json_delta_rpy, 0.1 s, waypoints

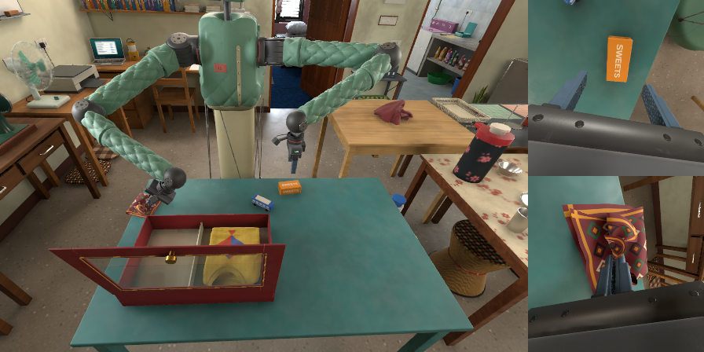R 703 -341 18, -7 -68 -73, -8 -73 68, 2. L 624 286 160, 0 0 -100, -100 0 0, 80. Base. Camera 1502 96 813, -77 6 -63, 5 100 3

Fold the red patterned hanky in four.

{"right": {"position": {"x": -0.4, "y": 0.3, "z": -2.1}, "rotation": {"roll": 0.6, "pitch": -0.1, "yaw": 0.4}, "grip": 0.11}, "left": {"position": {"x": 0.2, "y": -0.2, "z": 0.0}, "rotation": {"roll": 0.1, "pitch": 0.1, "yaw": 0.2}}, "base": {"forward": -0.3, "left": -0.5, "turn_left": 0.0}}
